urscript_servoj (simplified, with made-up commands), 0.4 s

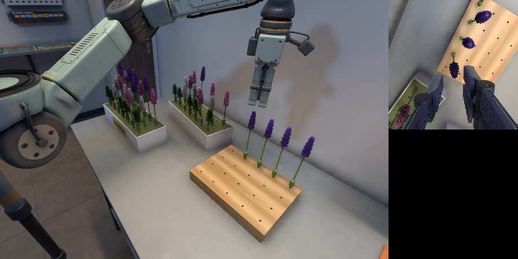R joints -26 118 80 83 62 102 -3, 715 -186 252, 0 0 -100, -86 -51 0, 26. Torso joints 612. Base. Camera 297 -447 461, 51 64 -56, 79 -61 2
servoj([-0.4569, 2.0662, 1.4019, 1.4425, 1.0899, 1.7796, -0.0484])
rq_move(200)
set_torso([0.612])
set_base([0.000, 0.000, 0.0000])

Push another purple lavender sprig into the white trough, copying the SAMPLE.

servoj([-0.4678, 2.0441, 1.4148, 1.4804, 1.1047, 1.7492, -0.0609])
